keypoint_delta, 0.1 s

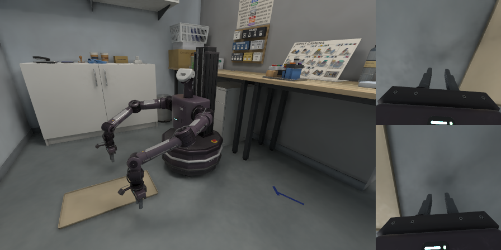R -597 774 1157, 0 100 0, -60 0 80, 32. L -258 775 715, 0 100 1, -61 0 80, 32. Base. Camera 868, 1 37 93, 100 -2 0

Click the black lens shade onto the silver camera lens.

R500501500 L500500500 B503435554
